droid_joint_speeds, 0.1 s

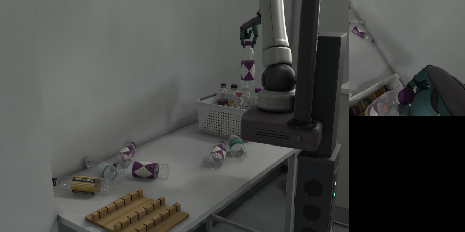R joints 61 31 -20 67 48 89 -98, 327 -450 1208, 2 1 -100, 95 30 2, 10, tips 15 28 125, 15 63 126, 6 44 69, -10 41 61, -22 40 55. Torso joints 736. Base. Camera -303 1418 1453, 46 -84 -29, -88 -48 -2

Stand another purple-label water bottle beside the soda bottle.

[0.03, 0.05, -0.02, -0.07, 0.00, 0.00, 0.10, 1.00, 0.000, 0.000, 0.000, 0.000, 0.000, 0.000, 0.000, 0.000, 0.000, 0.000, 0.000, 0.000, 0.000, 0.000, 0.000, 0.000, 0.000, 0.000, 0.00]
